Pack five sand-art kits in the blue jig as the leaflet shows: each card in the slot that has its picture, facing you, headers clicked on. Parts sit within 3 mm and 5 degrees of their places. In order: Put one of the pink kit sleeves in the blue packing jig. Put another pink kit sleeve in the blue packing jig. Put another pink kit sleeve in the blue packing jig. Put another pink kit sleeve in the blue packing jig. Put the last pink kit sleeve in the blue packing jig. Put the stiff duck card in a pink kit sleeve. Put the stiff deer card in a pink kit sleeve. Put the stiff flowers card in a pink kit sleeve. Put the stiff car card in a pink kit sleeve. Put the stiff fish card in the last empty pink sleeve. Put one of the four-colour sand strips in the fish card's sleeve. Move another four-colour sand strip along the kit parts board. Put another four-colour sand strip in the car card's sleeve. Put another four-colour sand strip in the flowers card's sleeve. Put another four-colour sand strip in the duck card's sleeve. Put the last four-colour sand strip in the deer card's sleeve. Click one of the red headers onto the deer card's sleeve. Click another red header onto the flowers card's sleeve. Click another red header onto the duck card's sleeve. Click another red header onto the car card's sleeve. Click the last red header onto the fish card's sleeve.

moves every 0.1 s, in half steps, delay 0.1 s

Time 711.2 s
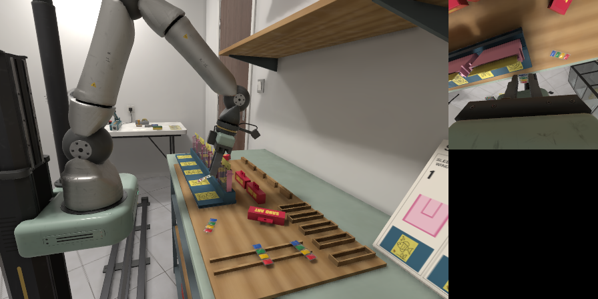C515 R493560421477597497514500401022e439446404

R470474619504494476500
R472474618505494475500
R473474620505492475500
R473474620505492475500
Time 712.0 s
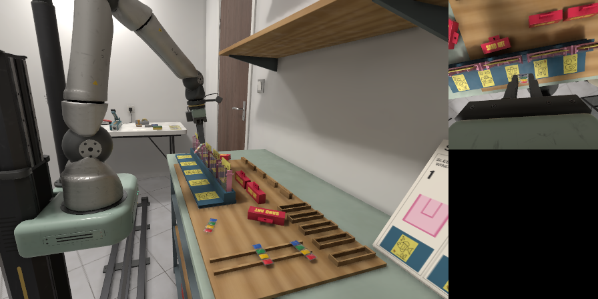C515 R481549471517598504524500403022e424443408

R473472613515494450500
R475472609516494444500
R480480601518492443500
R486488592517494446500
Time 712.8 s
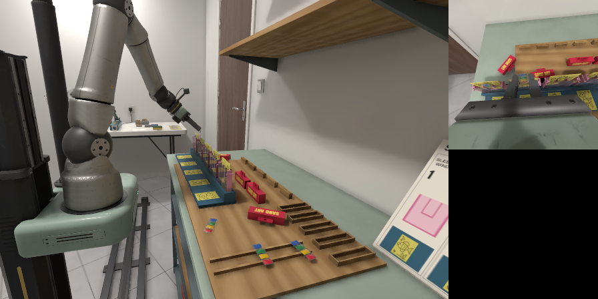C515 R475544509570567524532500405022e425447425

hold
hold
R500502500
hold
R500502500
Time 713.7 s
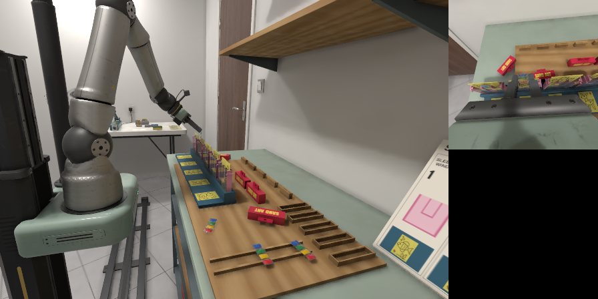C515 R475546509571566524532500405022e426447427

R500526500
R500532500
R502538499
R502538499
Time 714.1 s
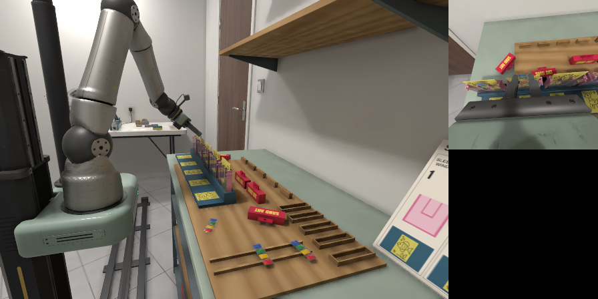C515 R475551509571566524532500405022e427449430

R500534500
R497524499
hold
R500502500
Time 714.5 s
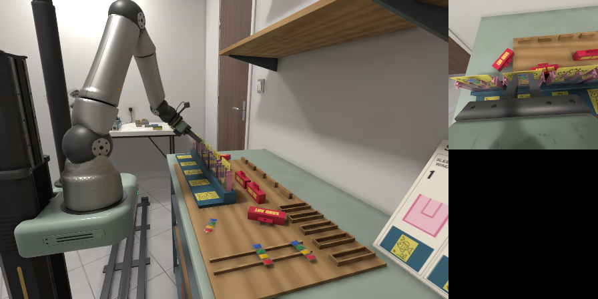C515 R475558509571566524532500405022e430451435

hold
hold
R500500500500500500510
R500500500500500500509
hold
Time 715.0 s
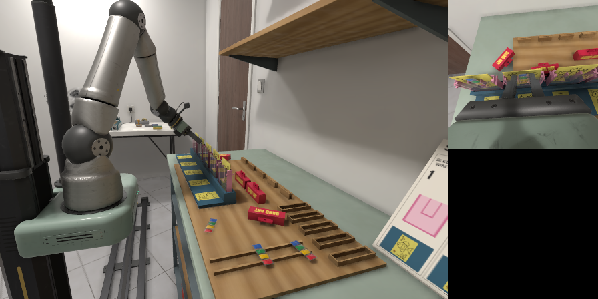C515 R475558509571566524532500405032e430451436

hold
R496494498
R487484494498500501500
R487472484498500504500
R508464469496500512500
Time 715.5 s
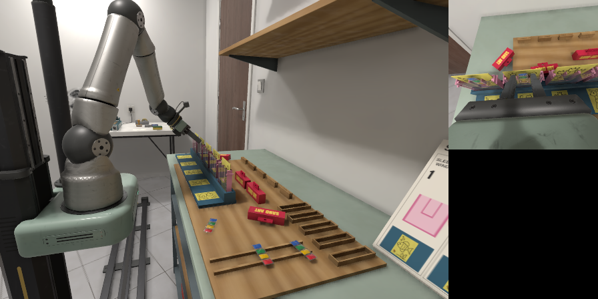C515 R474557508571567524532500405031e429450434

R535462451492500522503
R558462439490500528500
R568464432489498531500
R569470430489494531500
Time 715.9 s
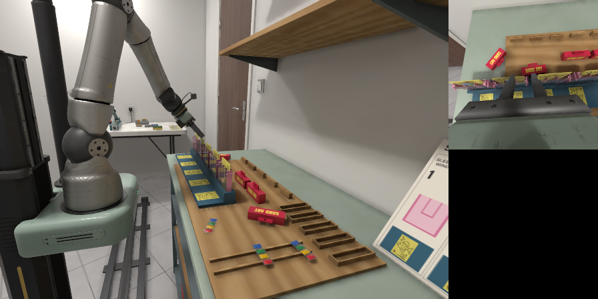C515 R480549498560577520532499405034e426445420

R562478429489488531500
R555488427488482529500
R551494420487478528500
R550500411484472527500
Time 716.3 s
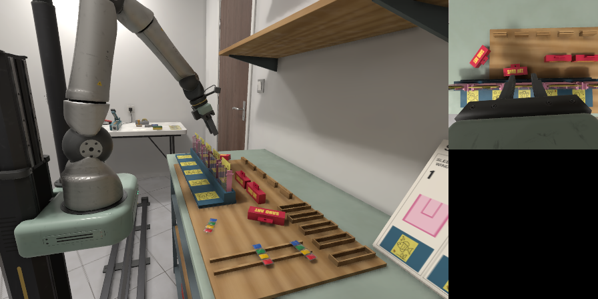C515 R494544482539590517540500408034e425443410

R549506399481464529500
R548514390478458529500
R547518389479454526500
R546520387476454522500
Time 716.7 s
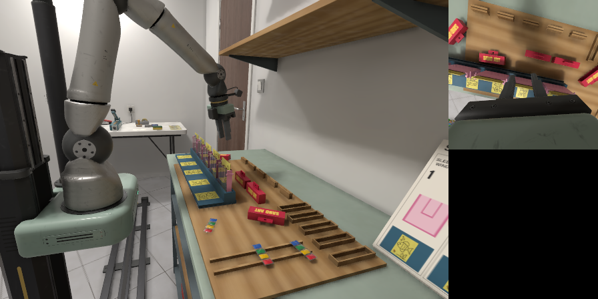C515 R505545460515598510562499421034e432444407

R547520384474454519500
R547520384473452517500
R547518384472454516500
R548518383468454513500
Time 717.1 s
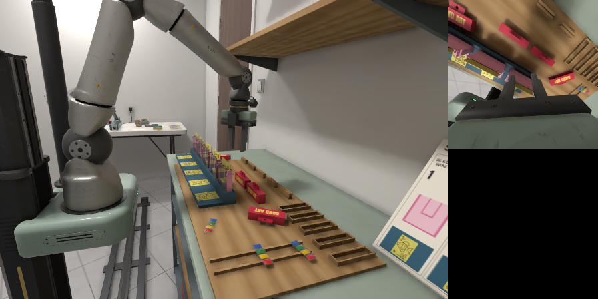C515 R516549434499600495586499449034e444447405

R550520382466454510500e549520487
R553524383466454506500
R553524383463452502500
R552528385462452501500
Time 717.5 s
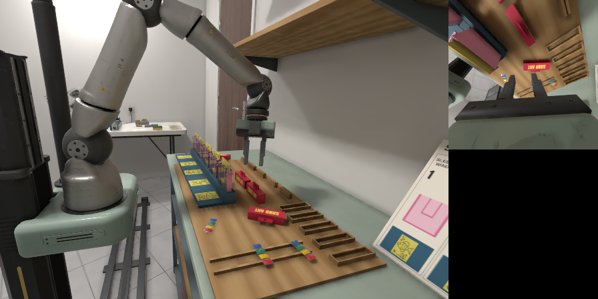C515 R527554408496595470598498482034e454452403

R555532386460454497500
R554538389457454492500
R553542394457454489500
R549546409462460486500
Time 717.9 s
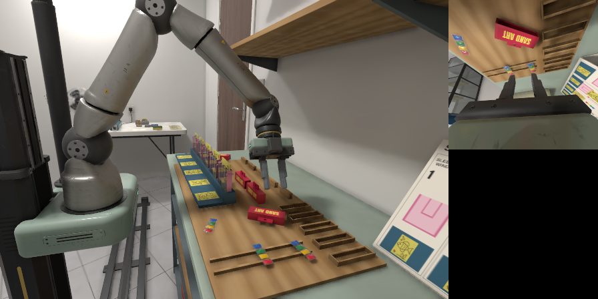C515 R538561382512582444598498517034e462456402

R542550425467466486500
R527548454479476490500
R513544480490486495500
R505526497
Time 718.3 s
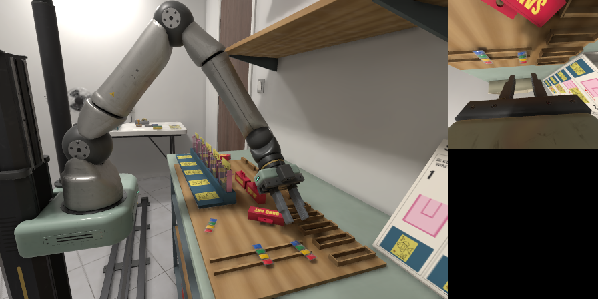C515 R547571364532566432591497541034e471462405

R501510502
hold
hold
hold
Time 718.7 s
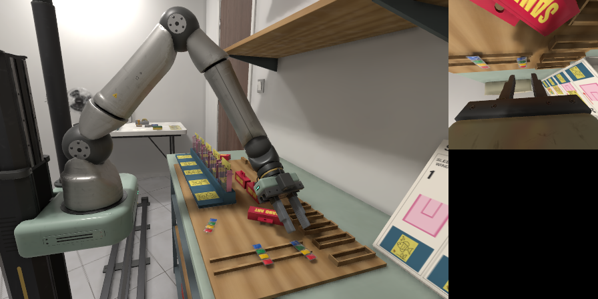C515 R547575364535564431590497543034e473464406

R501500502
R501508502
R499526503499500503500
R499540503498500504500
R499540503
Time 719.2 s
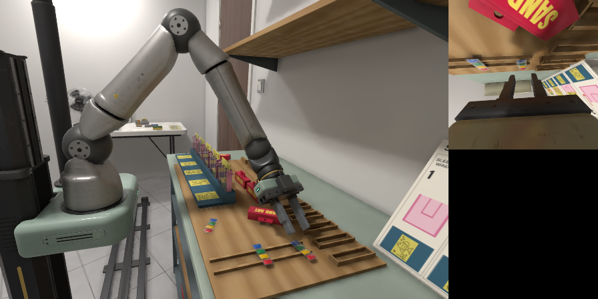C515 R547577364534564431590498543034e475466406

R498530501
R500514500
hold
hold
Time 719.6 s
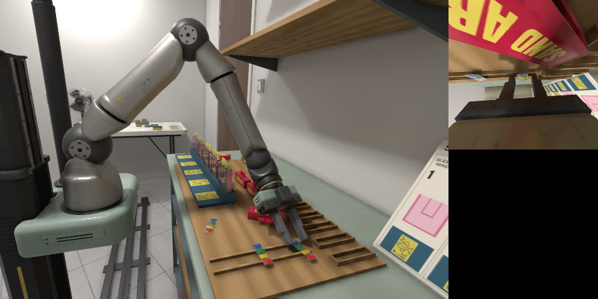C515 R547584364534564431590499543034e479470408

R500500500500500500478
hold
hold
hold
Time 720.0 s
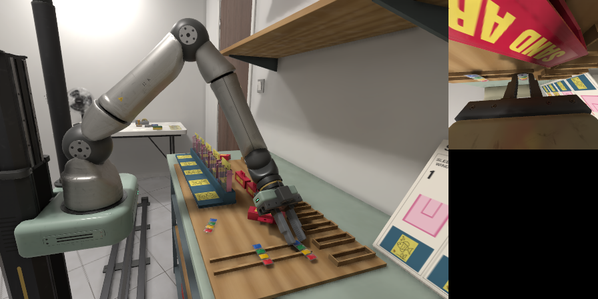C515 R547584364534564431590499543022e479470408

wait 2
R500478500
R499452503
R503434519504506502500
R507428541510512505500e461466484
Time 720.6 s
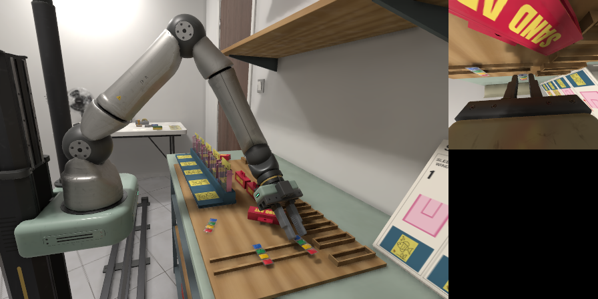C515 R547577365533564431590499543022e474464407

R510428567516518506500e468474487
R509434584520524509500
R500442603525530510500
R482448612530538507500
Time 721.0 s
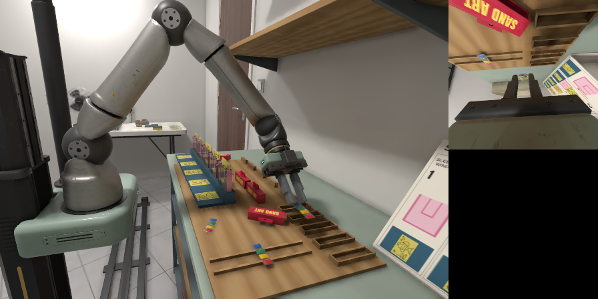C515 R549563378522573435595499531022e469461405

R461454613534544504500
R447462613538548504500
R433468610540550500500
R425472608540552496500
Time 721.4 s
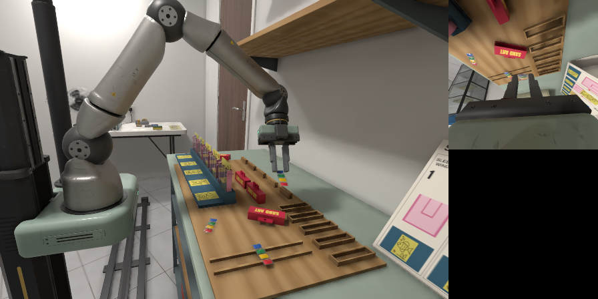C515 R541552403501588452600498499022e465458407

R420474604539552494500
R420476601538552490500
R420478601538554485500
R420476601536554482500
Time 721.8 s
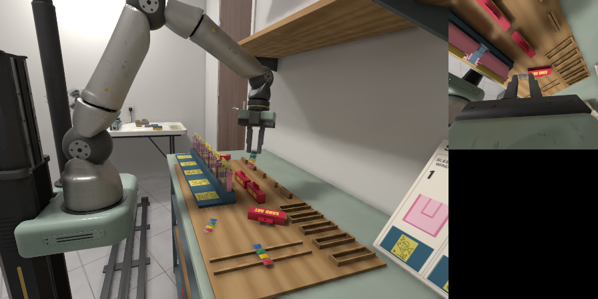C515 R522546429495599485590498457022e447449406

R425476601534554478500
R425476598530552476500
R426474595527552471500
R428474594524550468500
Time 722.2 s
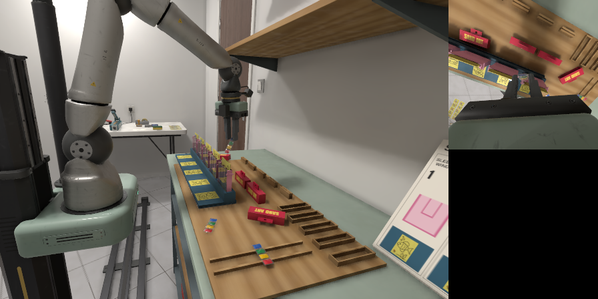C515 R506540452512599508565499424022e426443404

R430476588522544467500
R434480578519536466500
R439486568518528465500
R442492561517518463500e454500499
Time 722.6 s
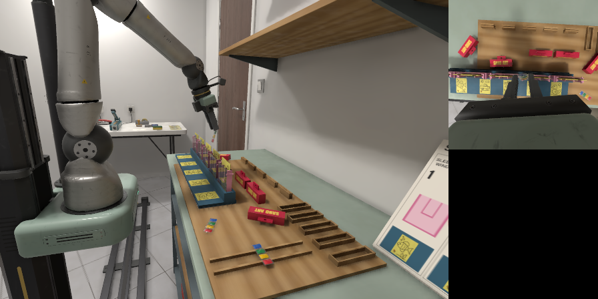C515 R492535468537592515541498409022e413442402

R457514551514510470500e482500512
R477538538511504476500
R496548527507500486500
R504542514
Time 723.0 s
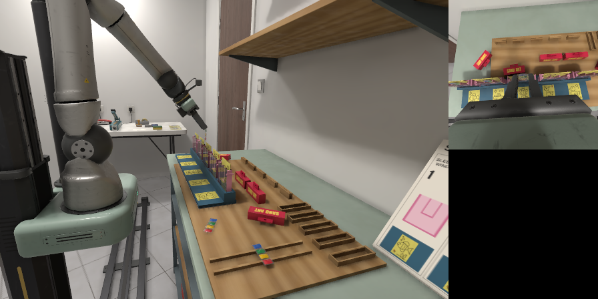C515 R483539480559578519532499405022e410442404

R508528505
hold
hold
hold
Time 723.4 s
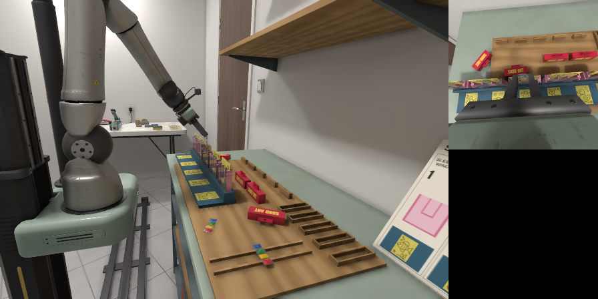C515 R483545482561577521532500405022e418442406

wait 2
R502502499
R503504498
R503510498
R502516499
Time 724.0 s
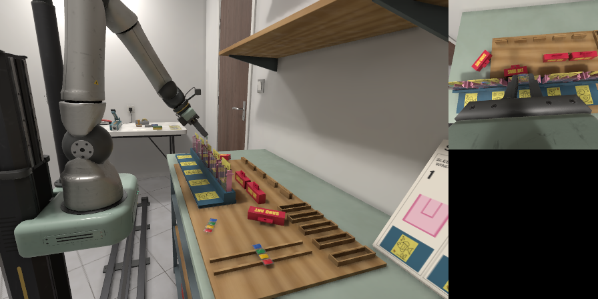C515 R484545481561577520532500405022e419442407

R500524500
R500530500
R501536502
R500538500
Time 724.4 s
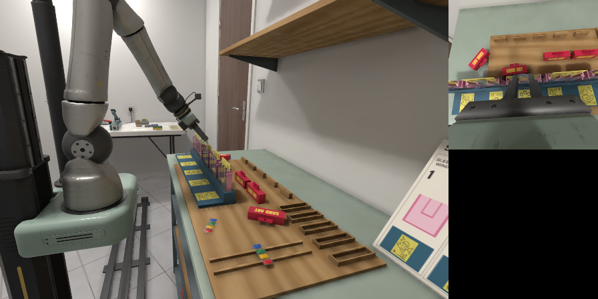C515 R484550481561577520532499405022e424443408

R500536500
R500530500
R500516500
hold
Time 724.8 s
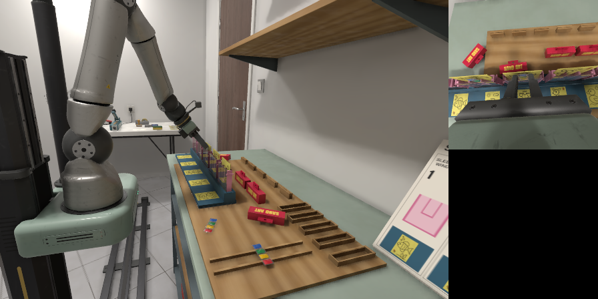C515 R484558481561577520532499405022e433445412

hold
R500500500499500498510
R500500500499500498509
hold
